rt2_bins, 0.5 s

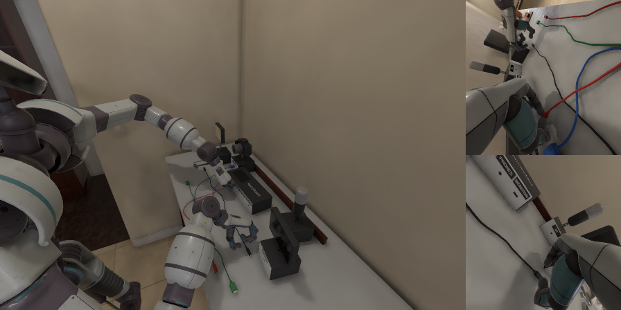R 601 -108 36, 10 -42 -90, 100 5 9, 16, tips 24 33 134, 26 84 135, 8 54 93. L 670 273 38, 46 19 -87, -15 98 13, 0, tips 25 -43 133, 27 -71 135, 9 -56 79. Base. Camera 362 -608 805, 30 81 -51, 94 -35 -1

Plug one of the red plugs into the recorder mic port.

0 128 128 128 128 128 128 221 128 128 128 128 128 128 128 128 128 135 129 127 128 127 128 254 128 123 125 129 133 124 128 128 128 128 128 128
